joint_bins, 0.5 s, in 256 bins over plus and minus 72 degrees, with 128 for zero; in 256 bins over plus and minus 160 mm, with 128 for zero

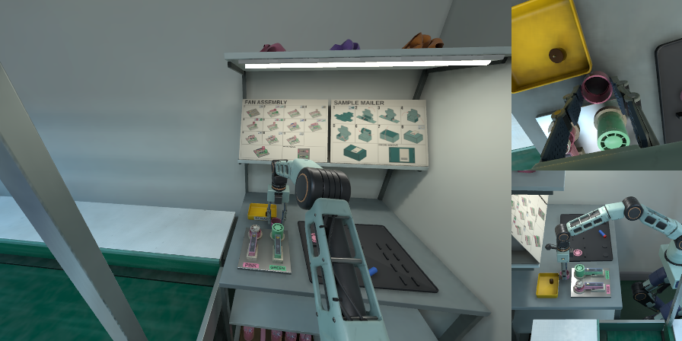R joints 5 50 11 61 -9 69 14, 666 13 40, 0 1 -100, -14 -99 -1, 50. Torso joints 235. Camera 13 132 605, 91 -3 -42, -3 -100 0

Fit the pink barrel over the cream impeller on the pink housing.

120 112 129 137 130 135 137 73 128
